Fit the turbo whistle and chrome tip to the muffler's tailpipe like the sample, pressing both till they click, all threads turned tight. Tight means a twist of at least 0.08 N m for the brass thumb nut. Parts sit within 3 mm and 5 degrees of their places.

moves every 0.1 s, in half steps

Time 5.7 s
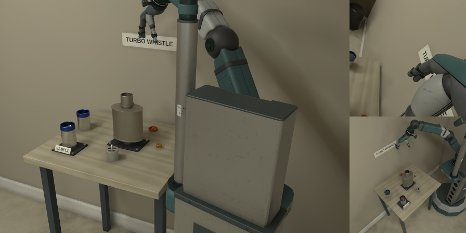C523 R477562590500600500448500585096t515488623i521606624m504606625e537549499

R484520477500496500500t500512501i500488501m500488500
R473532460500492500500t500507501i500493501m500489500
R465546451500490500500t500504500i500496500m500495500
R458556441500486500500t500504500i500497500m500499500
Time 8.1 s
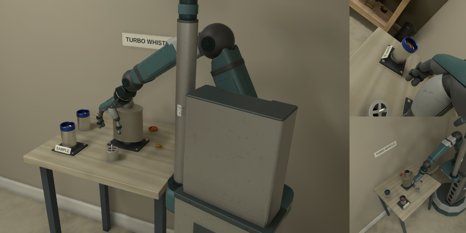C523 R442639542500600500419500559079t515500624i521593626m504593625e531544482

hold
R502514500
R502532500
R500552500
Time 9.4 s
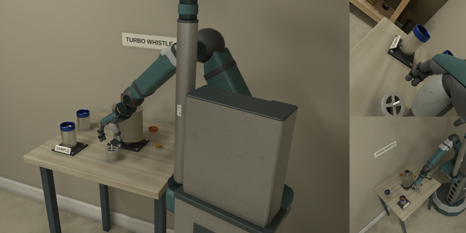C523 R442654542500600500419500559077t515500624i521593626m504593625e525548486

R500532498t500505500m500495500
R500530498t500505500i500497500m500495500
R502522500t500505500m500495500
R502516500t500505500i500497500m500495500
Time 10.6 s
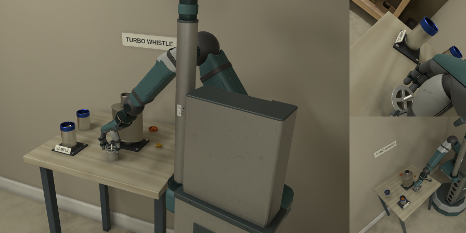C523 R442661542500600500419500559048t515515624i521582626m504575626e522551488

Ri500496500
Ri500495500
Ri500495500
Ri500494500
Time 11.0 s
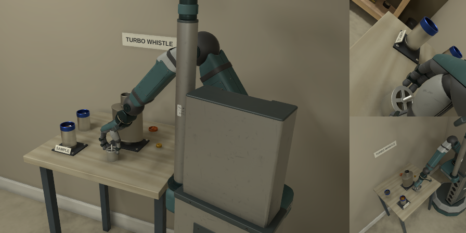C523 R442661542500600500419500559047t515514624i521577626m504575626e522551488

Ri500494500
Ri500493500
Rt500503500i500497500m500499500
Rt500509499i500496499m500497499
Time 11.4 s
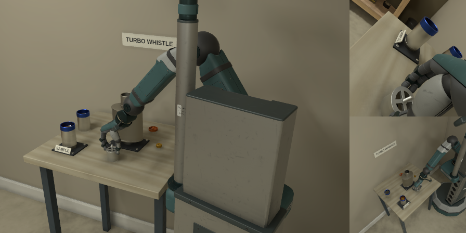C523 R443661542500600500419500559044t515514624i521572626m504574625e522551488

Rt501515498i500494498m500495499
Rt501515498i500492498
Rt501515498i500490498m500495499
Rm500494499
hold
Rm500495499
hold
R500496500
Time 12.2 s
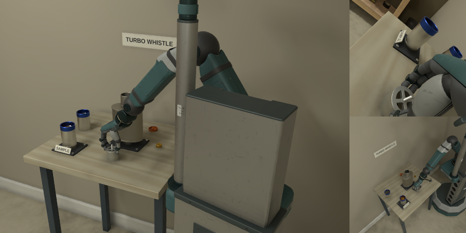C523 R442661542500600500419500559042t515515624i522572626m504573625e522551488

R500482500
R500464500
R502438500
R502418502
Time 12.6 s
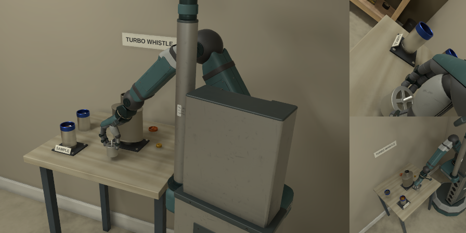C523 R443654542500600500419500559042t515515624i522572626m504573625e525548486

R503402507
R502394509
R504388513500502500500
R505388515500504500500
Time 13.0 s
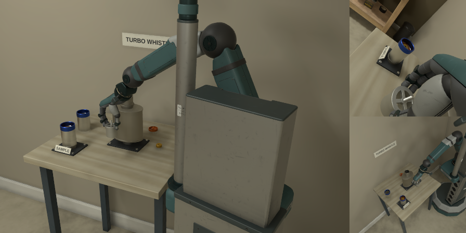C523 R443633543500600500420500560042t515515624i522572626m504573625e533543481

R508390522500504500500
R509394526500504500500
R510396532500506500500
R513398541500508500500
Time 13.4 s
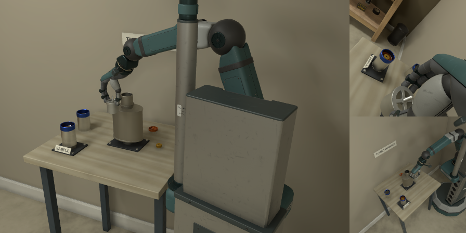C523 R445610549500600500422500563042t515515624i522572626m504573625e537541479

R519404552500510500500
R522416565500512500500
R528440580500514500500
R530466589500516500500
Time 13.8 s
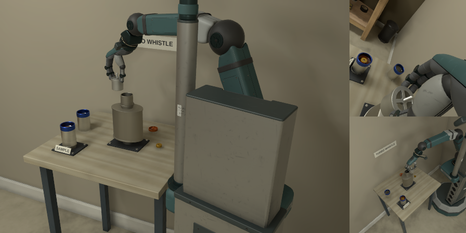C523 R449593562500600500428500569042t515515624i522572626m504573625e537542483

R528502580500514500500
R523530563500510500500
R515538537
R508532520502502500500
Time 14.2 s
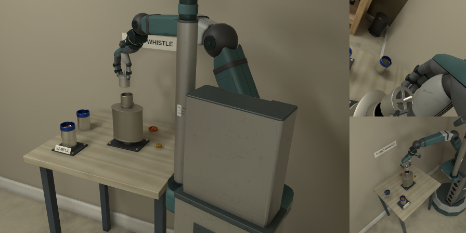C523 R453597575500600500433500575042t515515624i522572626m504573625e534545490

hold
R502506500
hold
hold
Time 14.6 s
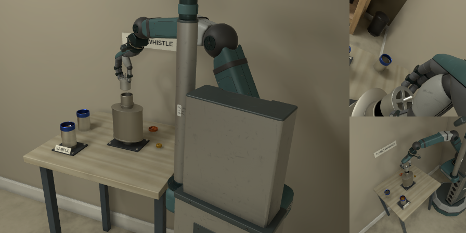C523 R454599575500600500433500575042t515515624i522572626m504573625e535545490

R502510500502496498500
R504522501505492495500
R504526499505492497500
R502522498
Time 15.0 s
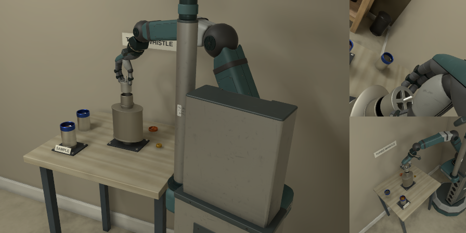C523 R454603576502600503430499572042t515515624i522572626m504573625e535545490

R502516498
R500514500
R500512500
R500510500t502515498i499491498
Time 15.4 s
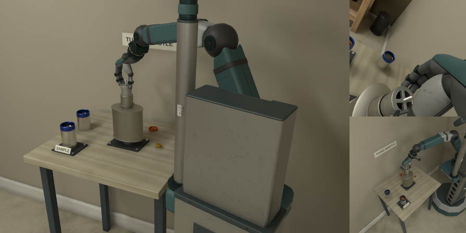C523 R454606576502600503430499572042t515515624i522572626m504573625e535545490

R502506500
hold
hold
hold
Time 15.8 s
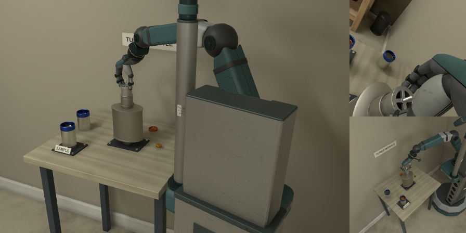C523 R454607576502600503430499572042t516515624i521572626m504573625e535545490

hold
R500508500t501520497i499488497m501493498
R500514500t502534491i499478494m501488496
R500520500t504548481i499469488m501483493
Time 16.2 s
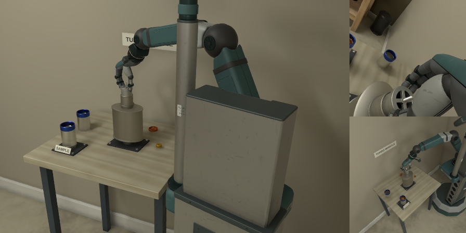C523 R454609576502600503430499572041t516516624i521571625m505572625e535545490

R500520500t504549481i499469488m500483494
R500522500t504547482
R500522500t503540487i500474491m500486495
R502522500t502536489i502476493m501487496
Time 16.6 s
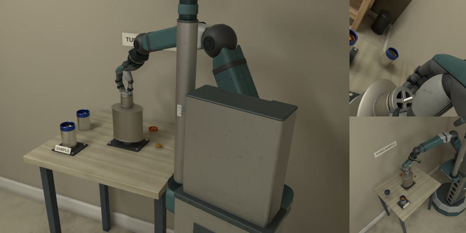C523 R454613576502600503430499572040t517516625i519571625m503572625e534546490

R502520500t501537489m502488496
R502522500t501539488i500475492m502487496
R500530500t502543485i499472490m501485495
R500536500t502547481i498469488m500483494
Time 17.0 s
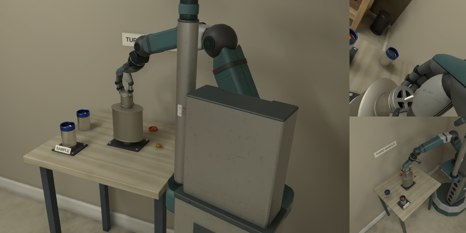C523 R454614576501600504430498572040t517516624i522570625m504572625e534546491

R500540500t504549480i498468487
hold
R504536503t504549480
hold
hold
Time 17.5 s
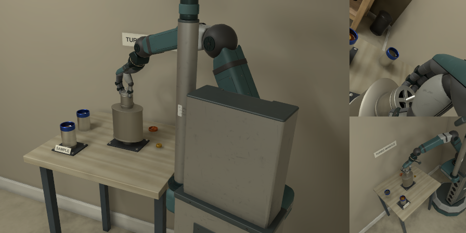C523 R454615575501600504430497572039t517517624i520570625m503572624e534546491

R502524502
R502514502
R502504502
R502498500
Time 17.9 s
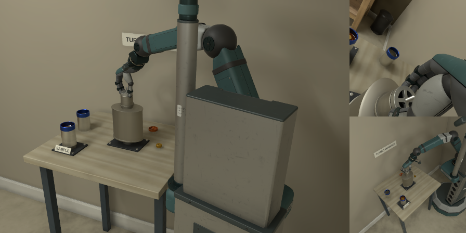C523 R454615575502600503430499572039t517517624i521570625m503572624e534546491

R502494500
R502492500
R502492500
hold
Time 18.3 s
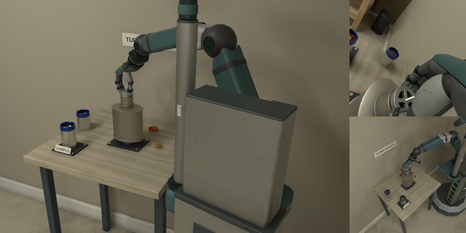C523 R454614575502600503430499572039t517517624i521570625m503572625e534546491

Rt502543484i499473490m501485495
Rt502541486i499474491m501486495
Rt501529492i500482495m501490497
Rt500510499i501493499m500497499
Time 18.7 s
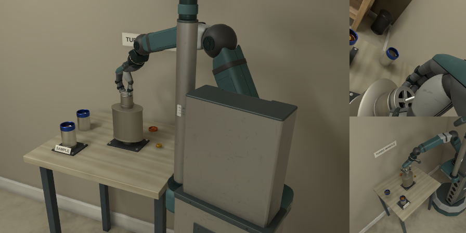C523 R454613575502600503430499572040t517516624i520570625m503572625e534546490

Rt500499500i501501500m500501500
Rt500497500i500503500m500503500
Rt500496500i500505500m500505500
Rt499489499i500515500m500515500
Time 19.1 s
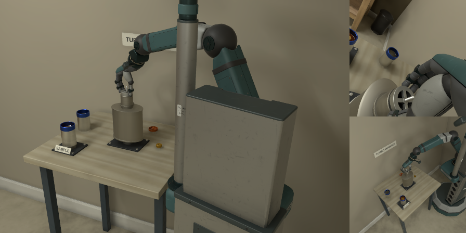C523 R454613576502600503430499572047t517513625i521574625m503575625e534546490

Rt498491500m500511500
Rt498496500i500508500m501507500
Rt499501500
Rt499503500
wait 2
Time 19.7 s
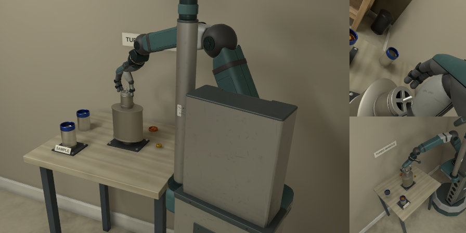C523 R454613576502600503430499572063t515508624i521586626m504586625e534546490

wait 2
R500498500
R500488500498504502500
R502478500496506501500
R502476500495506503500
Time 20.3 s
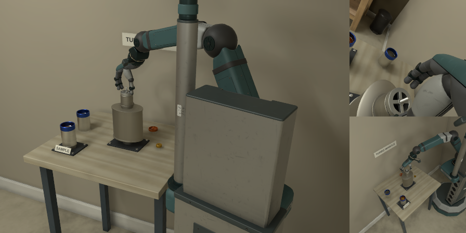C523 R454610575501600501432500574063t515508624i521586626m504586625e534546490

R500478500497506504500
R500488500498504502500
hold
hold
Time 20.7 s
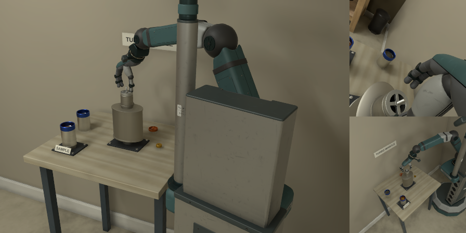C523 R454608575500600500434500575063t515508624i521586626m504586625e534545490

R500498500
Rt500506500i500495500m500494500
R502498500t500512500i500489500m500488500
R504498499t500512500i500489500m500488500
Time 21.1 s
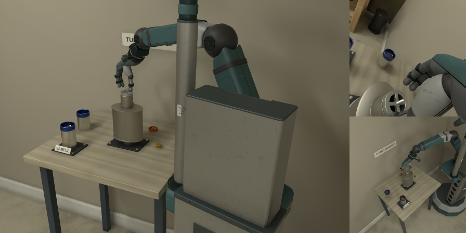C523 R455608576500600500434500575048t515515624i521579626m504578625e534545490

Rt500511500i500488500m500488500
Rt500510500i500494500m500495500
Rt500504500i500494500m500495500
Rt500503500i500496500m500496500
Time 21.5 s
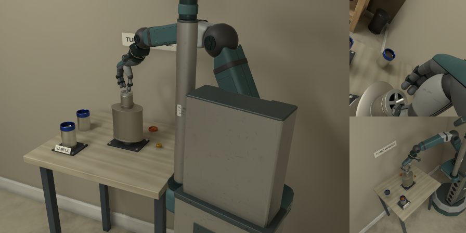C523 R455608575500600500434500575030t515525625i521569626m504570625e535545490

Rt500504499i500495499m500498500
Rt500502500i500498500m500498500
Rt501512497i500492498m500496499
Rt500499500i500501500m500499500
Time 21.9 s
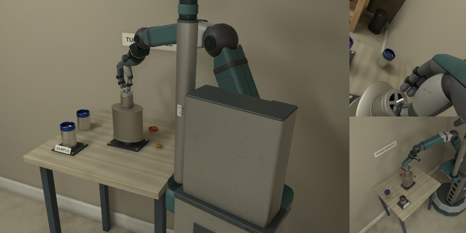C523 R455608575500600500434500575018t516531623i521563625m504566625e535545490

R500506500t500498500
R500514500i500504501
R500516498t500498501
R500516498
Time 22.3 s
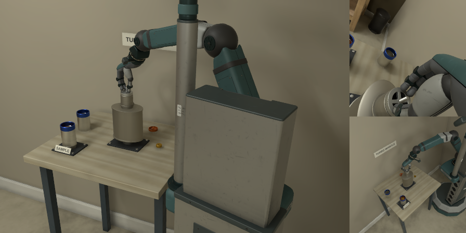C523 R455611575500600500434500575025t515527624i521567625m504567625e535545490

R500516500
R500520500
R500528500
R500534500
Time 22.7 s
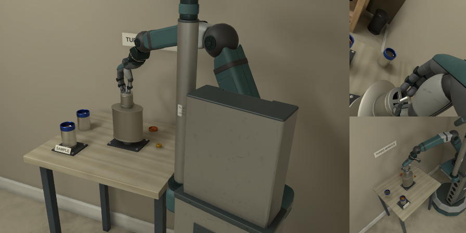C523 R455611575499600501434499575025t515526624i521567625m504567625e534545490

R500538500
R500542502
R500542502
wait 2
R500530502t501486500i500514500m500514500
